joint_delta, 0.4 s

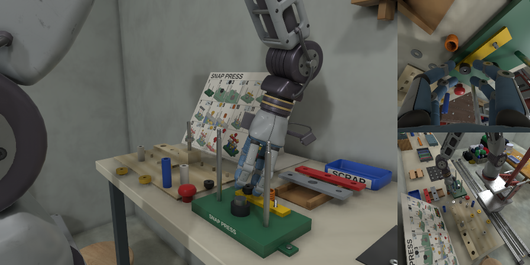R joints -2 30 116 16 49 123, 723 63 875, -24 20 -95, -68 -73 2, 31, tips 18 -23 146, 18 25 147, -18 20 146, -18 -20 146. Torso joints 374. Camera 325 -316 1104, 57 79 -22, 81 -59 -2

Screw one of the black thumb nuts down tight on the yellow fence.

R442515469352543120498t500500500i500498500m500503500r500498500
